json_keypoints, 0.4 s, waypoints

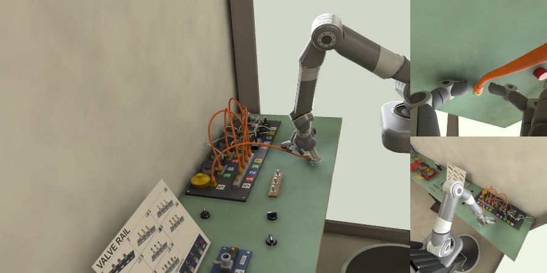R 464 -119 13, -1 -37 -93, 75 -62 24, 34, tips 0 -30 158, 30 125 157, 0 27 160, -30 122 160. Base. Camera 277 1547 1019, 33 -83 -46, -94 -31 -12
{"arm": {"points": [465.2, -73.9, 124.2, 443.4, -101.9, 6.4, 484.0, -135.6, 19.4], "thumb": [0.0, -30.2, 157.9], "index": [30.3, 124.9, 156.9], "middle": [0.0, 27.4, 160.0], "ring": [-30.3, 121.8, 159.6]}, "base": [0.0, 0.0, 0.000]}

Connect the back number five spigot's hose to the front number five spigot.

{"arm": {"points": [464.3, -74.1, 125.2, 447.3, -106.2, 9.0, 478.3, -131.9, 19.0], "thumb": [0.0, -24.6, 158.0], "index": [30.3, 125.3, 156.5], "middle": [0.0, 19.4, 160.0], "ring": [-30.3, 125.1, 156.5]}, "base": [0.2, 0.0, 0.000]}
